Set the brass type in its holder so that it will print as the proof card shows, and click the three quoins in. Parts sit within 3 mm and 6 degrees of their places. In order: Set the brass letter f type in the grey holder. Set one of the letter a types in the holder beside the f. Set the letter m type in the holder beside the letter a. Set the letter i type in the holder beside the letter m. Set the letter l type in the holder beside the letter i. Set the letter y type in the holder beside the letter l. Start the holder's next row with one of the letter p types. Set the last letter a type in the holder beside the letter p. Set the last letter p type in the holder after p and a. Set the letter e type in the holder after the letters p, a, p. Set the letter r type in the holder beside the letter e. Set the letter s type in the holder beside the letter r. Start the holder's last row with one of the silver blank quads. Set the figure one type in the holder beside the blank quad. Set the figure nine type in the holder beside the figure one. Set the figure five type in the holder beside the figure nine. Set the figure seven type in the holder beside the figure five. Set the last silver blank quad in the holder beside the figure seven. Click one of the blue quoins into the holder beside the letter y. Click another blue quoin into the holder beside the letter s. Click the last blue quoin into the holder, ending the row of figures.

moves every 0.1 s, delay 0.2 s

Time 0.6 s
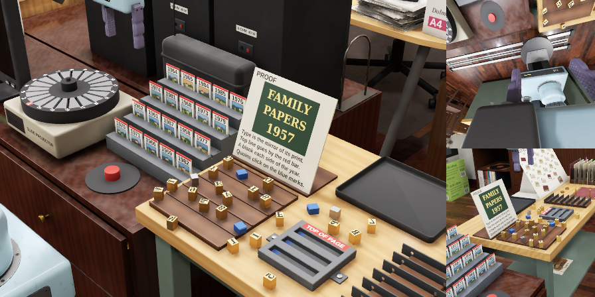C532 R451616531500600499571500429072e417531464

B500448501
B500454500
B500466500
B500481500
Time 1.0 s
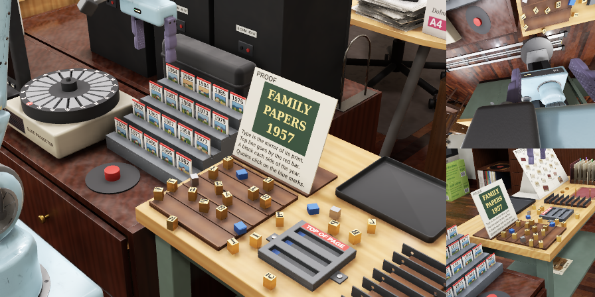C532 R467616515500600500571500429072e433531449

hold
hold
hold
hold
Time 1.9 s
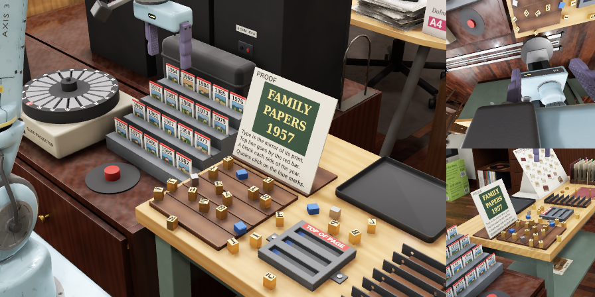C532 R470616512500600499570500429070e436531445

R536534490500515500463
R547552487500520500500
R554567484500523500500
R555576483501524500500
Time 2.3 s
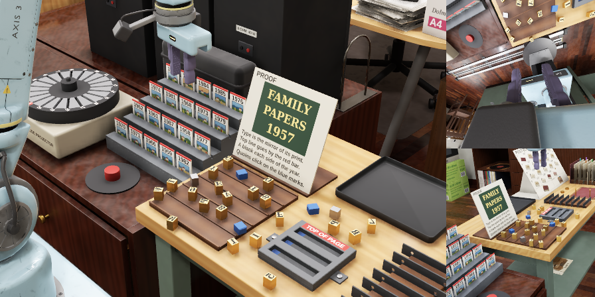C532 R485631508500600499554500416023e445535452

R556580483501524500500
R554572483500523499500
R551562483500522499500
R540544487500517499500
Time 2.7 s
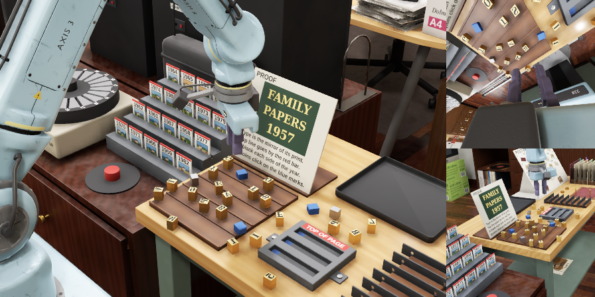C532 R509664501499600500521500402023e467551466

R529528491500512499500
R515513496501507499500
R506505499
hold
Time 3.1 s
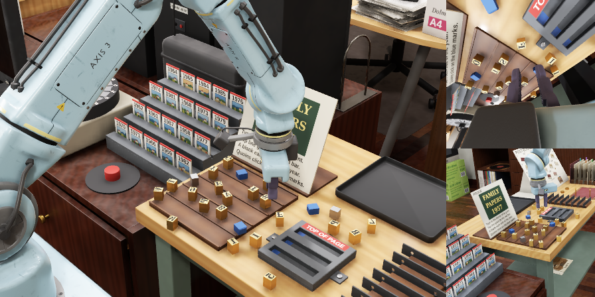C532 R522678497500600500502500400023e479562470

hold
R500500500
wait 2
R501502500
R503504501500501500500
R507509503
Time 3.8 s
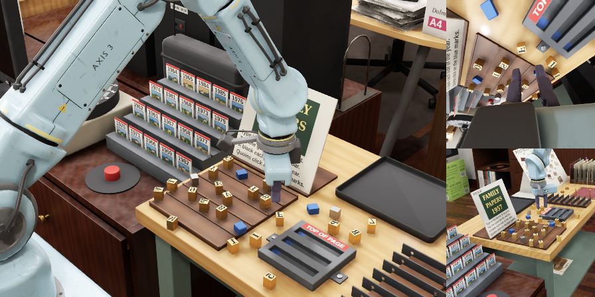C532 R522678497500600500502500400023e479562470

R509515504499501500500
R508518503500501500500
R505516502500501500500
R503510501
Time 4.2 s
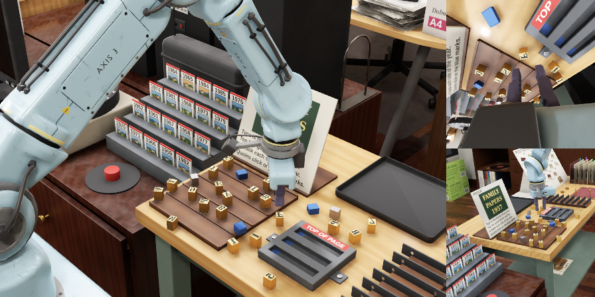C532 R525683498500600500500500400023e483567472

R501506501
hold
hold
hold
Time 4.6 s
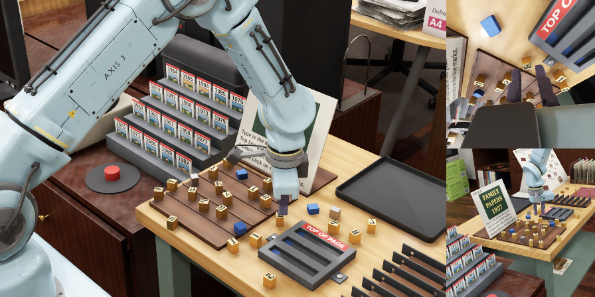C532 R526687499500600500499500400023e484570473

R499503500
R499506499
R499511499
R500515499
R500513499
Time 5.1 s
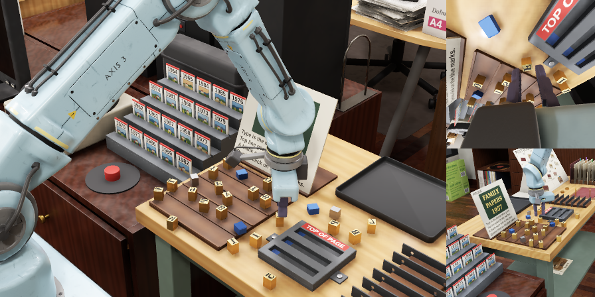C532 R526689499500600500499500400023e485571474

R500507499500500500490
R500503499
hold
R500501500500500500494
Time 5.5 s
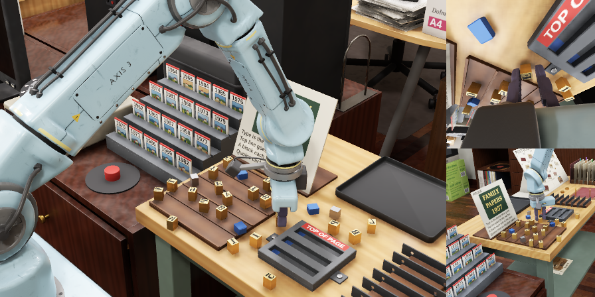C532 R525694498500600500499500400017e487574475

R500500500
R500498500
R500493500
R501484499500498500500
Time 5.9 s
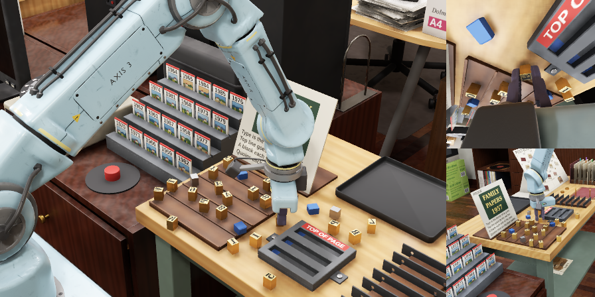C532 R526693498500600500499500400016e486573475

R501478498500495500500
R503477494500486500500
R506481490500474500500
R510489485500462500500
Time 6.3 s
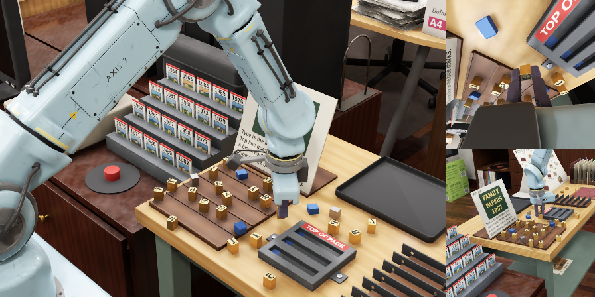C532 R526686497500600500506500400016e485568471

R512496481500453500500
R514499479500450500500
R514499478500449499500
R514500478500448499500
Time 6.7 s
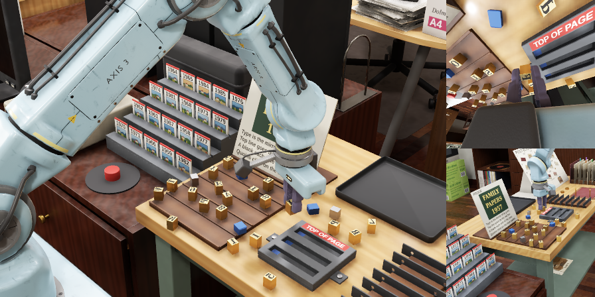C532 R530682490500600500561500421016e491566459

R515500477499448500500
R516501477499449500500
R516502477500449500500
R516504478500450500500
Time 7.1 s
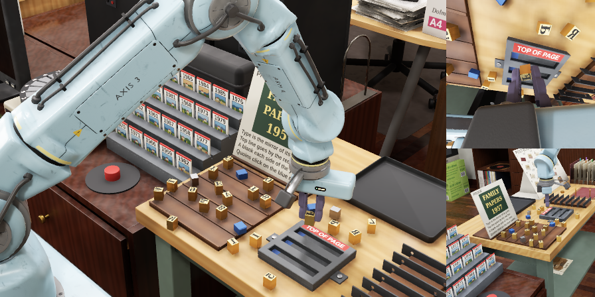C532 R537682481500600499599500488016e498568445

R516504479500453500500
R512504484500463500500
R509504489500474500500
R504503495500487500500
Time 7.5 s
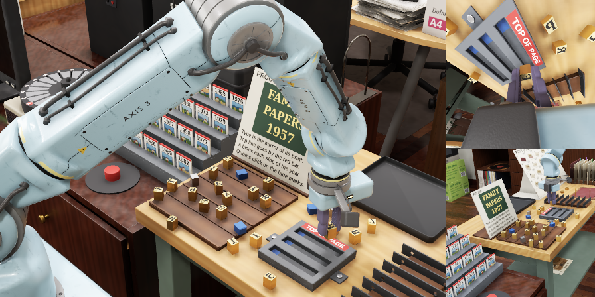C532 R544684472500600500582500557016e504572433

R502501498500496500500
R500500500500499500500
R500500500
hold
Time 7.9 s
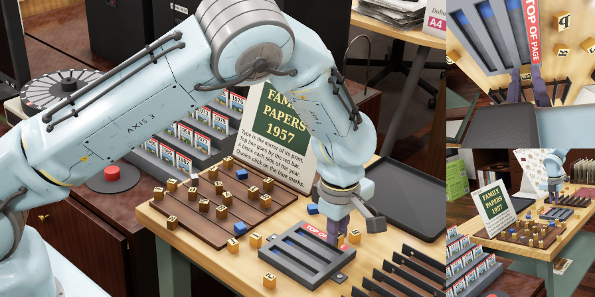C532 R546685470500600500571500570016e505573431

hold
R501501500
R501502500
R500504501
R500507501
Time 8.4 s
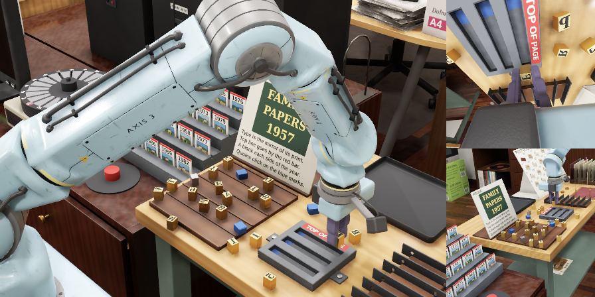C532 R546685470500600500571500570016e506574431

R500510500500499500500
R500510500
R501510499
R501508499
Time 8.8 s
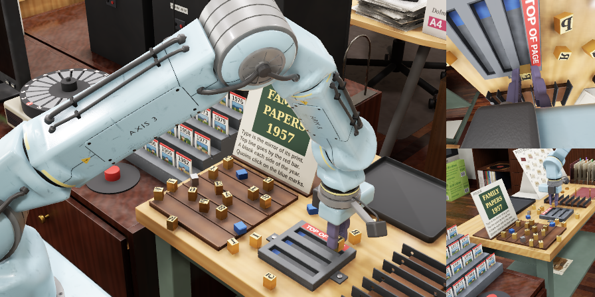C532 R546688470500600500570500571016e507576432

R501505499
R501503499
hold
hold
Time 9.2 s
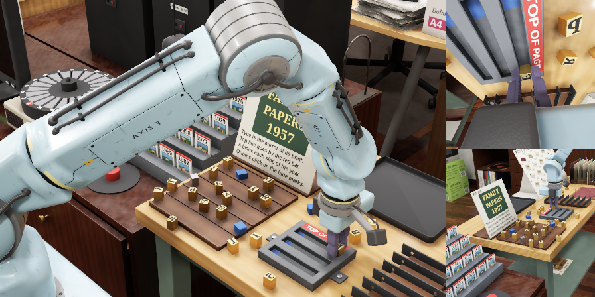C532 R546691470500600500570500571016e508578432

hold
R500500499500500499510
R500500499500500499506
hold
hold
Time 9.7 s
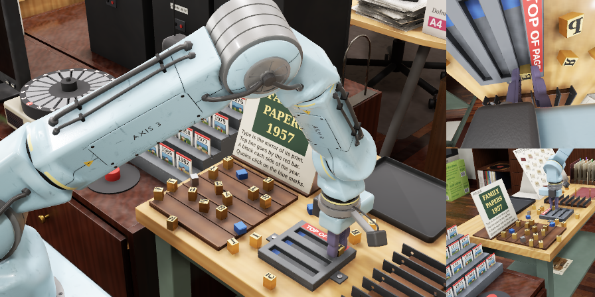C532 R546692469500600500570500571019e508578432

R500499500
R500497500
R499491500500501500500
R497484501500502500500
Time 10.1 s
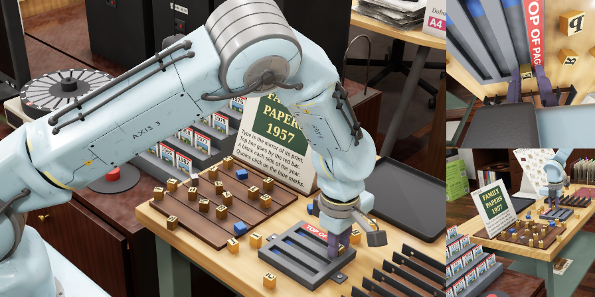C532 R547691469500600500570500571022e508577432

R491482507500509500500
R482485516500520500500
R473491524500530501500
R466496530500537501500
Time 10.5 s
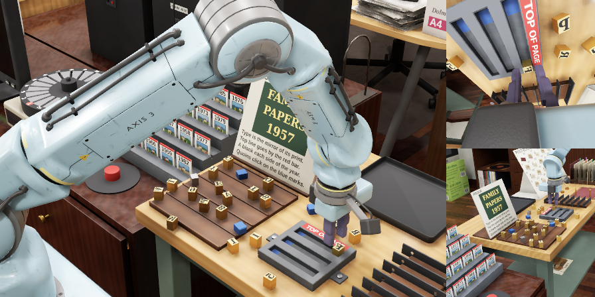C532 R542684472501600500581499559022e503571435

R462500534500541500500
R460500536500544500500
R460500536500545500500
R461501537500546500500
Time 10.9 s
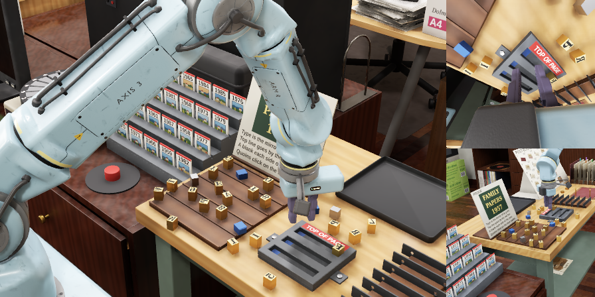C532 R526683486500600500600500502022e494565451

R459502539500547500500
R460502538500547500500
R462503536501546501500
R469504529501537501500
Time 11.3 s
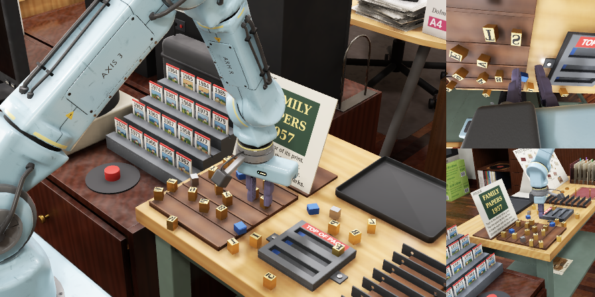C532 R508684502500600500578500437022e479562470

R479503519500525500500
R489502511500514500500
R496501505500505500500
hold
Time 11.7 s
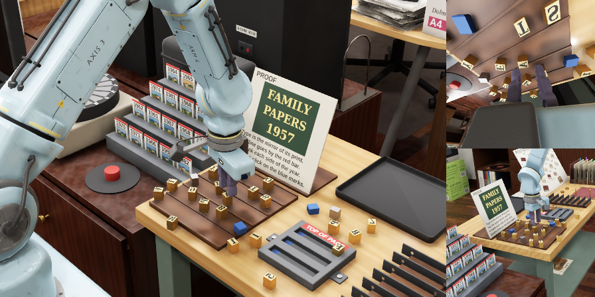C532 R498685512500600500546500411022e470563480

R500500500
hold
hold
hold
R500502500
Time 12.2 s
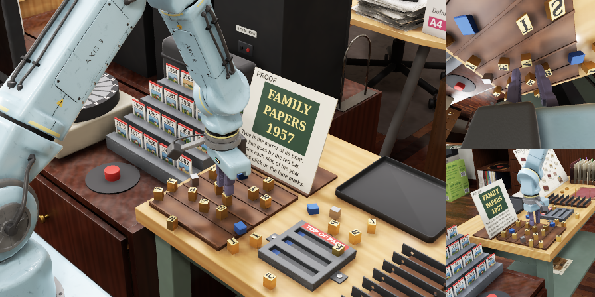C532 R498685512500600500545500411022e470563480

R500505500
R501510500
R501513499
R501512499
R500507499500500500490
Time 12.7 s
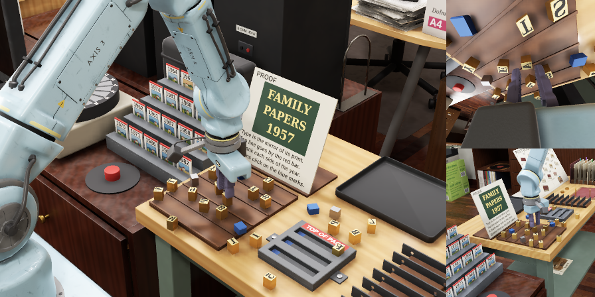C532 R498688512500600500545500411022e472566482

R500503499
hold
hold
R500500500
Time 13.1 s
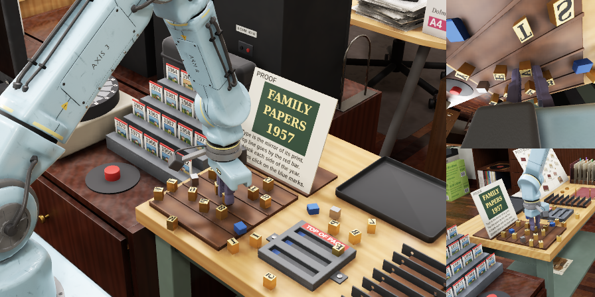C532 R498691511500600500545500411017e472567482

R500498500500500500494
R500493500
R501485499500501500500
R504479497500503500500
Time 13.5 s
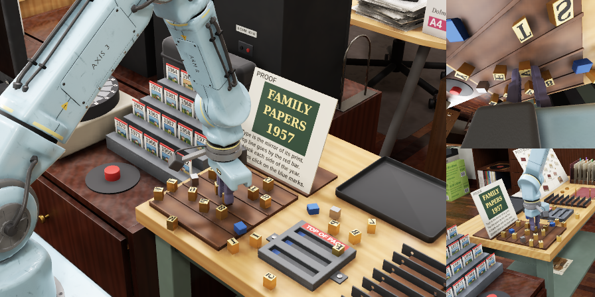C532 R498691511500600500545500411016e472566482

R512479491500509500500
R522483483500517500500
R532490475500524501500
R540496470500529501500
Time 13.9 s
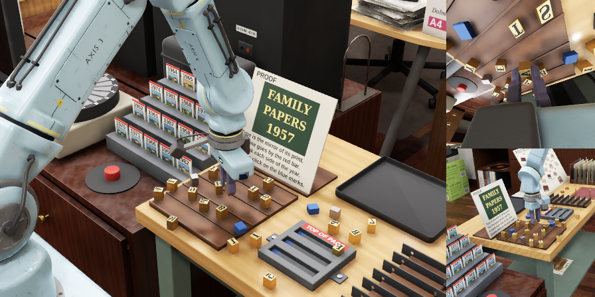C532 R502682508500600500536500407016e471561477

R543500467500532500500
R543501467500533500500
R543502467500533500500
R543504466500533500500
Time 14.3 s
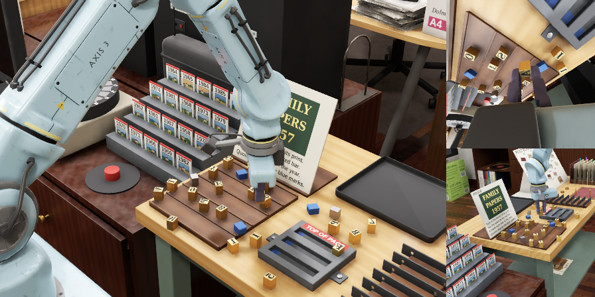C532 R519681496500600500492500400016e479563471

R542505466500532500500e523514487
R540506468500530500500
R531506475500523499500
R520506484500516499500
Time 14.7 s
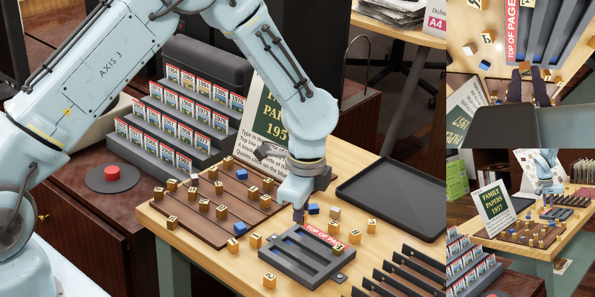C532 R538682481499600500446500416016e489569467

R511504491500509500500
hold
hold
R500500500
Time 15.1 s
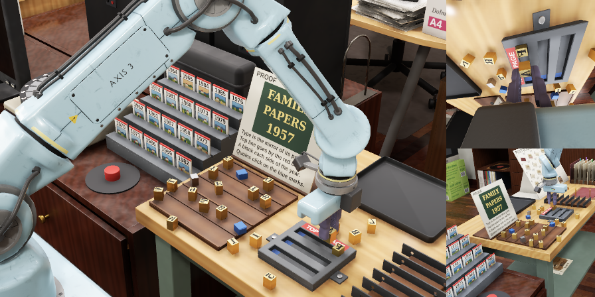C532 R546685475500600500429500429016e492572466

hold
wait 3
R500501500
R500502500500501500500
R500504500
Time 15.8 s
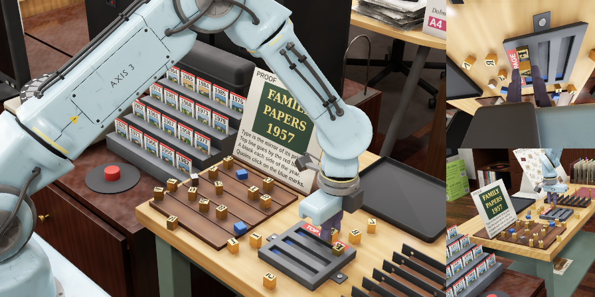C532 R546685475500600500429500429016e492572466

R500507500
R500509500
R500510500
R501509499
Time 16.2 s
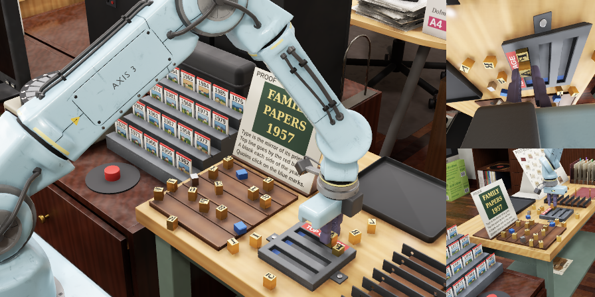C532 R546688475500600500429500430016e493574466

R501508499
R501505499
R501503500
hold
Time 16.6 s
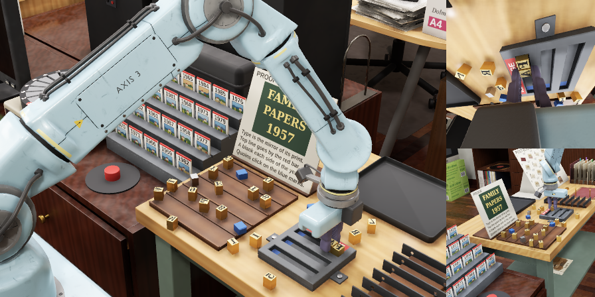C532 R547691475500600500429500430016e495576466

hold
R500501500500500500510
R500501500500500500506
hold
hold
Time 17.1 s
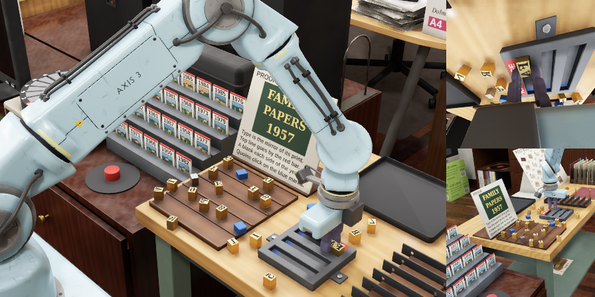C532 R547691475500600500429500430023e495577466

R500498500
R501496500
R501491500
R500486501
